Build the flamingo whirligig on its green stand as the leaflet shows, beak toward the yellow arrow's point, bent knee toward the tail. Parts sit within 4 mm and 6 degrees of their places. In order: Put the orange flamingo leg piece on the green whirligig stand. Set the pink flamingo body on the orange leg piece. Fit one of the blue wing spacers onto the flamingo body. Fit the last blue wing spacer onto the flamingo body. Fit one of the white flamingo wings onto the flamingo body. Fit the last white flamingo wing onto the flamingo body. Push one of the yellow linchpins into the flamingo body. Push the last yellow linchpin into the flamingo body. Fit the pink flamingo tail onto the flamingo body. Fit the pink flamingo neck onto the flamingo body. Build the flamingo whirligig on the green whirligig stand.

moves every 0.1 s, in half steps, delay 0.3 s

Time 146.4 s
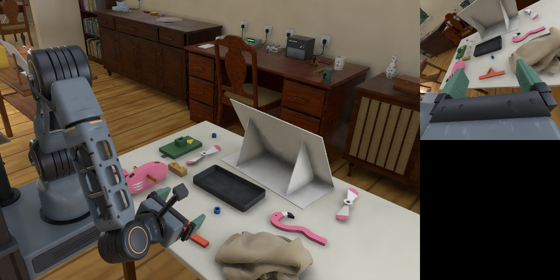C528 R488629407549527583578530445094e431550408

hold
R500494500
R500480500e500482500
R500464500e500464500
R500452500e498454501
R500450500e497454503
R500450500e497454503
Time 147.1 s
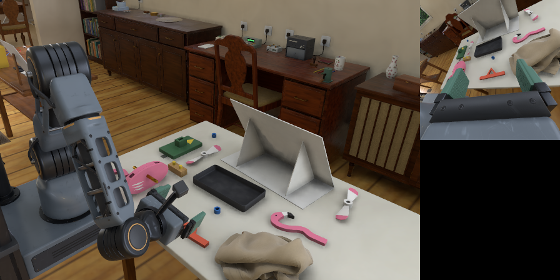C528 R488626407549527583578530445094e431549408

R500458500e500458500
R500470500e504464494
R500484500e505478492
R500496500
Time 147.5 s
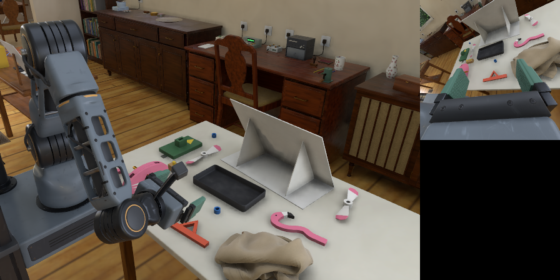C528 R488615407549527583578530445094e430539409

hold
hold
hold
R498502505502494499460
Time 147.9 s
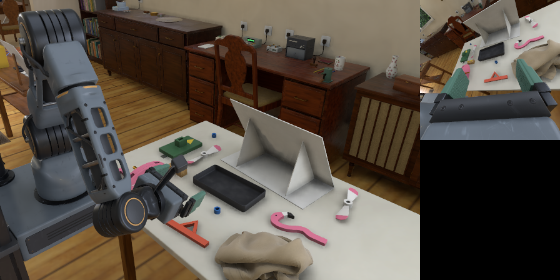C528 R488613407549527583578530445094e431534408

R495504510501486497460
R491508516502478495460
R486512520502472495500
R481516524504466494500
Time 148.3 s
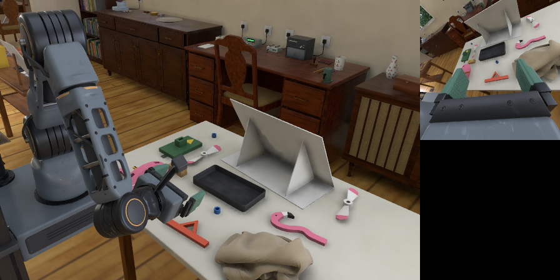C528 R488613407547526585579530447094e431534408

R479516525504462492463
R479516525504462492500
R479516525504462492500
R479516525504462492500
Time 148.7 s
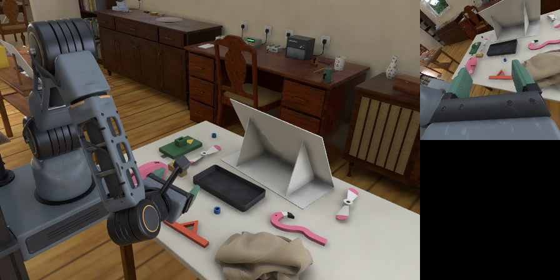C528 R485616412528523593590527466074e436537405

R480516522504462492500
R480518520504462492500
R480518520504462494500
R480516520504462494500
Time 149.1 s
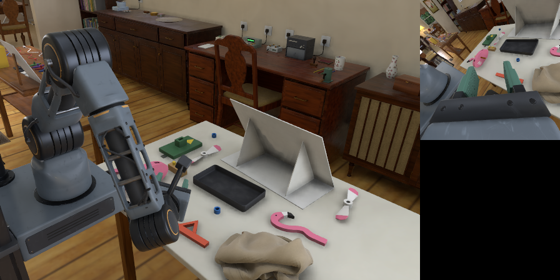C528 R480619417503520598597522493050e442542404

R479516518504462492500
R479516518504462492500
R481518518504462492500
R483518517504462492500
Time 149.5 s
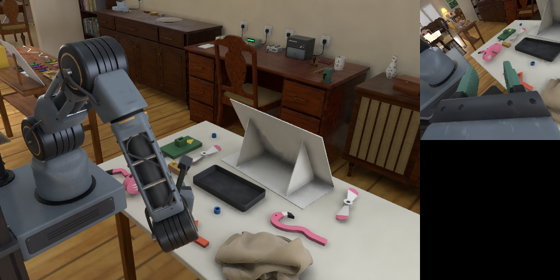C528 R476623421477518596596517520050e448546405

R482516515504462494500
R482516515502462495500
R484516514502462495500
R486518514504462492500
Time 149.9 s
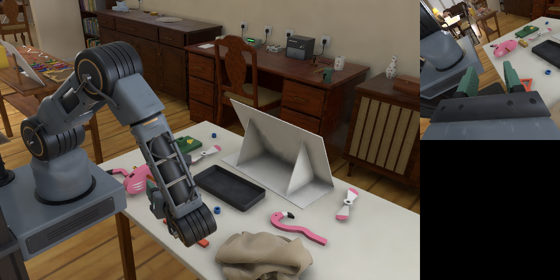C528 R472627425452517586588511546050e454549408

R485518512504464492500
R485518512504462494500
R485516512504462494500
R488516513506462494500
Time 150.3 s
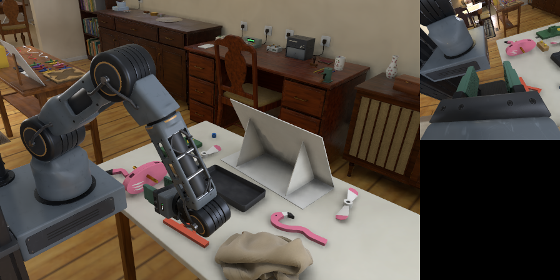C528 R469630428431518570572506569050e460551413

R488518513506462494500
R490518512504462494500
R490518512504462494500
R490518512504462494500
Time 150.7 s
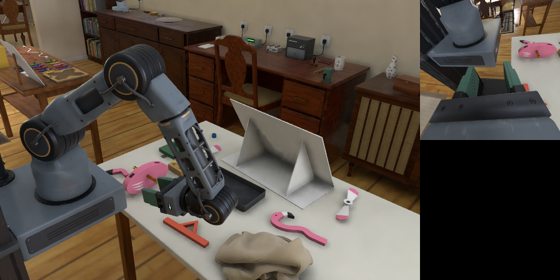C528 R466634431416519550551500586050e464553420

R491518510504462494500
R493518509506462494500
R493518509506462494500
R493518511504464494500
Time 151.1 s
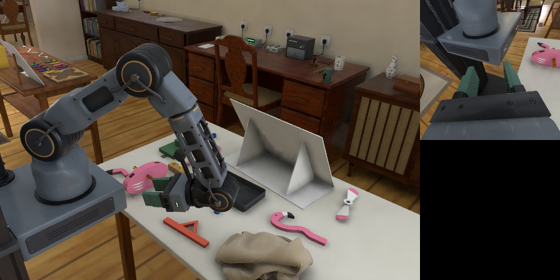C528 R464638433406522525525496597050e467555428

R493518511504462494500
R495518508506462494500
R495518508506462494500
R496516508504462494500
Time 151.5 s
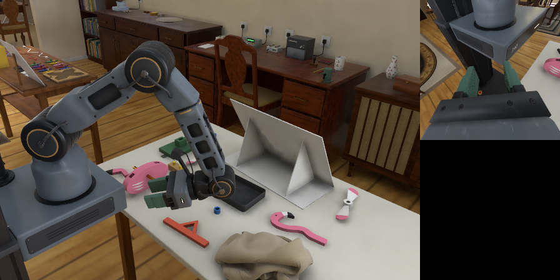C528 R462642435403526500498492600050e469555437

R498516507505464496500
R499510504503478497500
R501504502
hold
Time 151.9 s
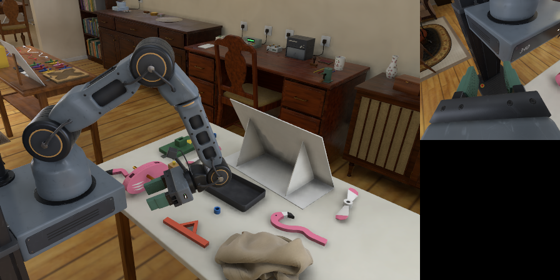C528 R461645437408530475470489595050e469555446

hold
R499508504502484499500
R498514507505468496500
R499518509505462496500
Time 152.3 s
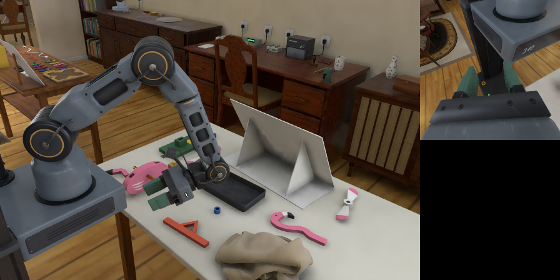C528 R461646438410531469464488593050e469555449

R501518508505462496500
R503518508507462495500
R503518509506462494500
R504518511506462494500
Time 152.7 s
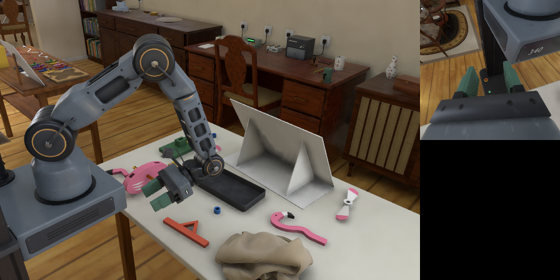C528 R461649439419534452445487583050e468555455

R506518511505462496500
R506516511505462496500
R506518511507462495500
R507518512507462495500
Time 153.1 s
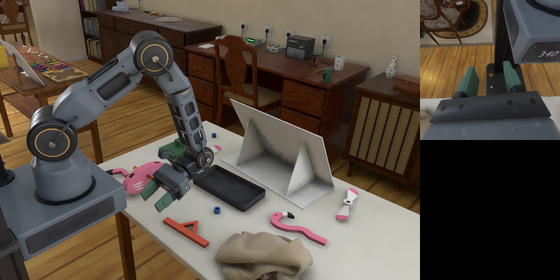C528 R462653441437539433424486564050e466555463

R507518514507462495500
R508516516507462495500
R508516516507462495500
R508518516507462495500
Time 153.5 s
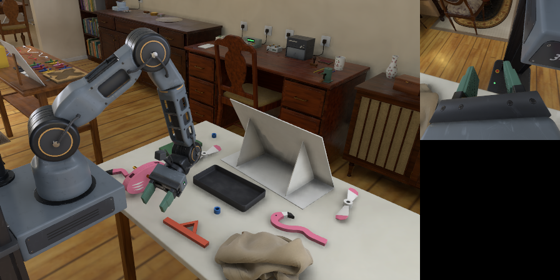C528 R463657444459544420409487540050e462554471

R506518517507462495500
R507516519505462496500
R507516521506462498500
R507516521508462497500
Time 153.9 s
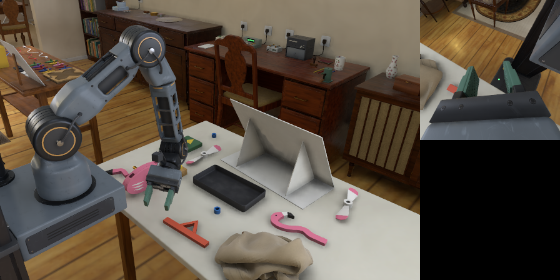C528 R465661447483549414401489513050e458554478

R506516521508462497500
R506514523508462497500
R506516523506462498500
R505516526506462498500
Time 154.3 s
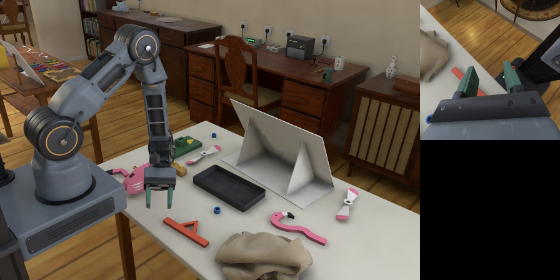C528 R466664451508552415402491485050e453554484

R503514526506462500500
R503514526506462500500
R503514526506462500500
R504516528508462499500
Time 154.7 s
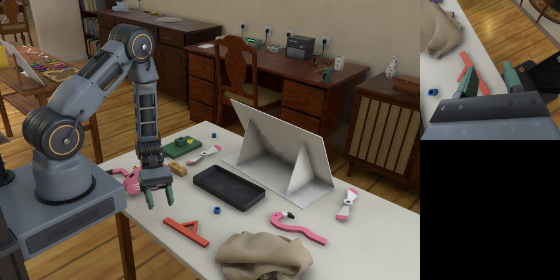C528 R467667457532555423409494458050e449555490

R505516530508462499500
R501514527506468500500
R501512525506474498500
R499508515504482499500
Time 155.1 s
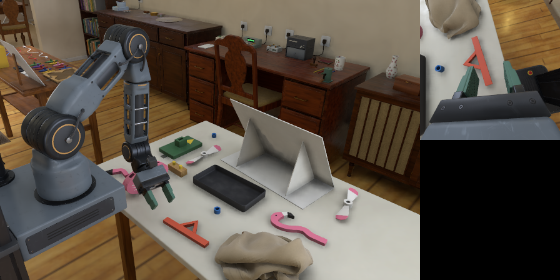C528 R468670462552559437424497435050e444556495

R501504508502490499500
hold
hold
R500500500
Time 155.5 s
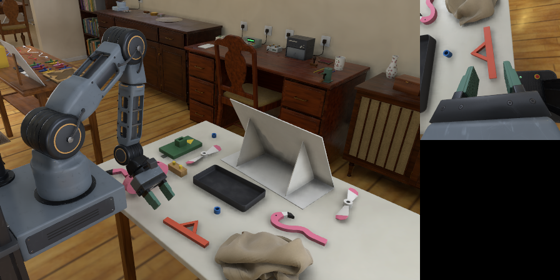C528 R468673467562560449437500423050e442558498

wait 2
R509510495
R519524487
R529540479
R533550473503500501500
R526554478503502501500
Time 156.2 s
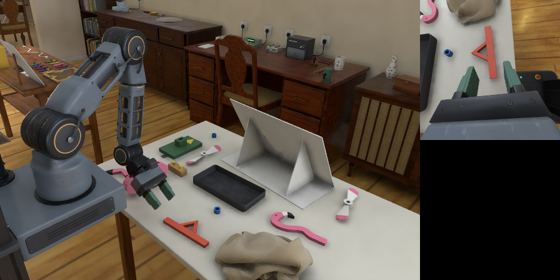C528 R469673467562560449437500422050e442559498

R517550488
R505534496
R501518497
hold
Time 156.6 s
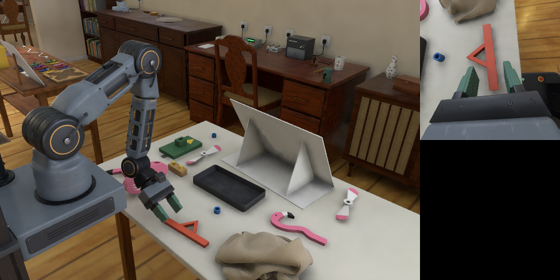C528 R475683462561561449436500423050e453569496

hold
hold
R500500500500500500460
R500500500500500500460
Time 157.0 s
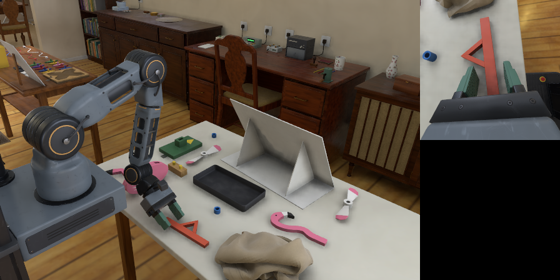C528 R476688461561560449436500423050e455574497

R500500500500500500460
hold
R500500500500500500460
R500500500500500500460
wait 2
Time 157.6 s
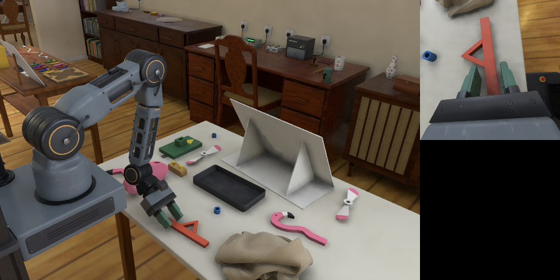C528 R476688461561560449436500423036e455574497

hold
hold
R500492500
R500480500
R500464500
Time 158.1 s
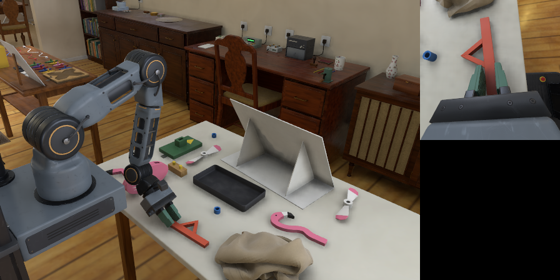C528 R476688461561560449436500423021e455574497

R500452500
R500454500
R500466500
R500482500
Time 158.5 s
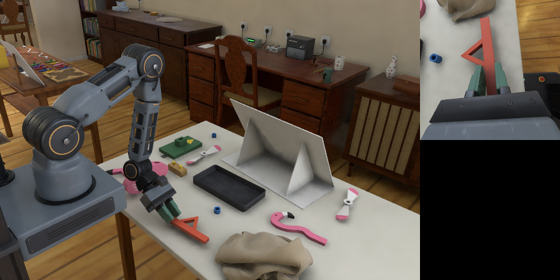C528 R476683461561561449436500423021e454570496

hold
hold
hold
R501496504501504496500
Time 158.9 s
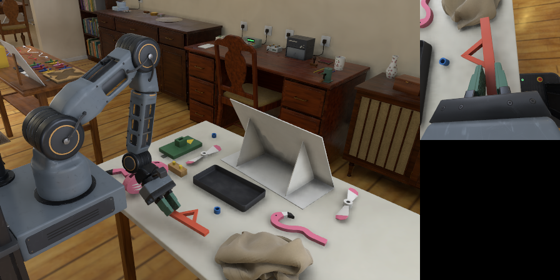C528 R476677461561561449436500423021e452562493

R501490508501510491500
R500482517502518487500
R499478522503526484500
R498476524505530479500
R497474527504530477500
